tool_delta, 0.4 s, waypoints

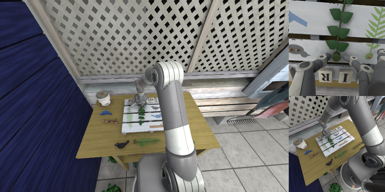R -30 743 589, 0 100 -1, -100 0 -7, 37, tips 0 -31 176, 30 120 161, 0 29 178, -30 121 160. Base. Camera 811, 0 71 70, 100 0 0

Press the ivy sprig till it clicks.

R500507474500500500501t500499500i500505496m500500500r500503497
